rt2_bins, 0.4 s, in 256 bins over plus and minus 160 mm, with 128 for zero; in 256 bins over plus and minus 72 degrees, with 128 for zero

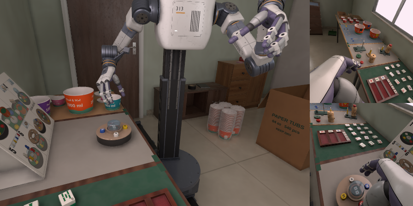R 336 -348 937, 20 37 -91, 87 -49 0, 87, tips 15 -4 124, 24 97 125, 6 98 126, -10 41 66, -21 39 60. L 625 17 1184, 11 -73 -67, -98 -19 5, 96, tips 15 12 123, 21 -106 124, 4 -106 125, -13 -107 122, -28 -104 102. Base. Camera 1078 -285 1200, -92 13 -36, 13 99 3

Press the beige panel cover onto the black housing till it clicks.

1 128 128 128 128 128 128 24 128 128 128 128 128 128 128 128 128 128 128 128 128 128 128 128 128 128 128 128 128 0 128 128 128 128 128 128 128 128 128 128 128 128 128 128 128 128 128 128
